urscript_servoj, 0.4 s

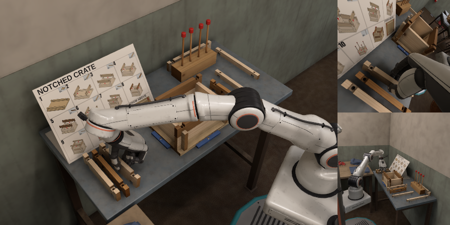R joints -32 54 48 -53 116 99, 677 317 838, 7 26 -96, -24 -93 -27, 10, tips 21 51 176, 34 83 178, 9 83 178, -14 57 86, -30 57 78. Torso joints 401. Base. Camera 133 920 1925, 35 -60 -72, -87 -50 0
servoj([-0.5568, 0.9348, 0.8336, -0.9290, 2.0202, 1.7291])
rq_move(236)
set_thumb([0.021, 0.051, 0.176])
set_index([0.034, 0.083, 0.178])
set_middle([0.009, 0.083, 0.178])
set_ring([-0.014, 0.057, 0.086])
set_little([-0.030, 0.057, 0.078])
set_torso([0.401])
set_base([0.000, 0.000, 0.0000])

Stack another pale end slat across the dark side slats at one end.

servoj([-0.5522, 0.9065, 0.7833, -1.0153, 2.1530, 1.6346])
rq_move(255)
set_thumb([0.024, 0.075, 0.167])
set_index([0.031, 0.069, 0.173])
set_middle([0.008, 0.069, 0.172])
set_ring([-0.015, 0.059, 0.081])
set_little([-0.030, 0.059, 0.073])
set_base([0.000, 0.000, 0.0001])
